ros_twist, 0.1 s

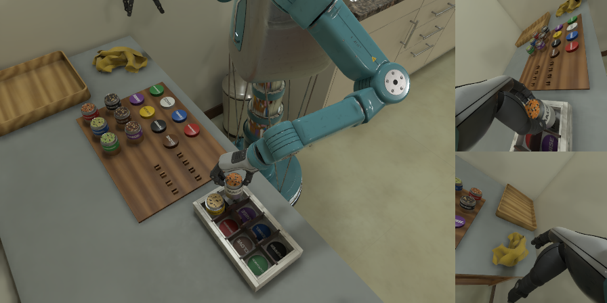R 429 -228 209, 0 0 -100, 100 0 0, 96, tips 15 -12 123, 21 106 124, 4 106 125. L 193 469 111, -1 1 -100, -96 27 1, 44, tips 16 -17 125, 22 -75 125, 4 -76 125. Base. Camera 266 938 841, -7 -61 -79, -99 12 0

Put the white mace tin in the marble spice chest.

right_twist: {linear: {x: 0.000, y: 0.000, z: 0.000}, angular: {x: 0.00, y: 0.00, z: 0.00}}
right_gripper: {position: 0.096}
right_thumb: {thumb_x: 0.000, thumb_y: 0.000, thumb_z: 0.000}
right_index: {index_x: 0.000, index_y: 0.000, index_z: 0.000}
right_middle: {middle_x: 0.000, middle_y: 0.000, middle_z: 0.000}
left_twist: {linear: {x: -0.006, y: 0.010, z: -0.110}, angular: {x: 0.00, y: 0.00, z: 0.00}}
left_gripper: {position: 0.029}
left_thumb: {thumb_x: 0.000, thumb_y: 0.000, thumb_z: 0.000}
left_index: {index_x: 0.000, index_y: 0.000, index_z: 0.000}
left_middle: {middle_x: 0.000, middle_y: 0.000, middle_z: 0.000}
cmd_vel: {linear: {x: 0.000, y: 0.000}, angular: {z: 0.00}}
